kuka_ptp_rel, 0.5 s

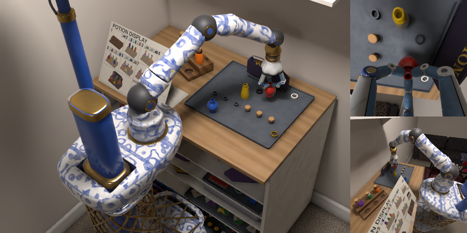R joints 13 53 -17 70 16 58 -14, 601 -223 98, 2 -1 -100, 95 -31 2, 14, tips 0 -16 132, 12 7 132, -12 6 132. Torso joints 589. Base. Camera -722 -920 1409, 50 49 -71, 64 -76 -7

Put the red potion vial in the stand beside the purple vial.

PTP_REL {A1 -10.93, A2 -13.95, A3 -1.11, A4 17.01, A5 -2.46, A6 -3.14, A7 7.74}
GRIP(0.0)
SET_thumb({thumb_x 0.0, thumb_y 1.9, thumb_z -1.5})
SET_index({index_x -1.1, index_y -0.5, index_z -0.5})
SET_middle({middle_x 1.6, middle_y -1.5, middle_z -1.5})
